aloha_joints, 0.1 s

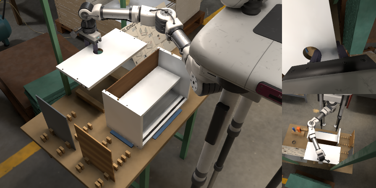R joints 35 96 -92 68 -84 89 -57, 880 -7 250, 2 0 -100, 100 0 2, 45. Torso joints 671. Base. Camera -20 718 1114, 43 -54 -72, -78 -63 1
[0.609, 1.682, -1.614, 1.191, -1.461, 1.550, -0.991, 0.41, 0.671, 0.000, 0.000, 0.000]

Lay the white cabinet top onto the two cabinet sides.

[0.682, 1.739, -1.570, 1.308, -1.408, 1.607, -0.941, 0.32, 0.671, 0.000, 0.000, 0.000]
